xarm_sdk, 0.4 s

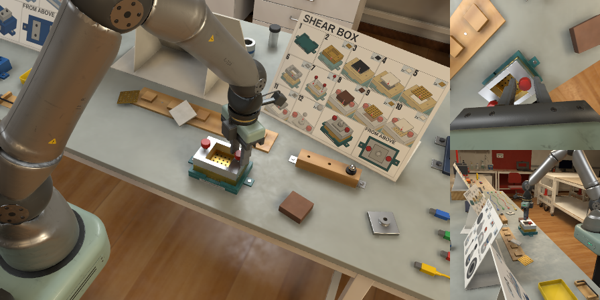R 424 -253 87, 0 -1 -100, -56 -83 0, 34. Base. Camera -204 -481 802, 63 27 -73, 43 -90 5
arm.set_servo_cartesian([424.1, -253.1, 87.4, 179.7, -0.1, -34.0])
arm.set_gripper_position(259)
base.move(0.0, 0.0, 0.0)

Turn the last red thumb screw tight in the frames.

arm.set_servo_cartesian([424.0, -253.6, 87.3, 179.8, -0.1, -36.8])
arm.set_gripper_position(0)
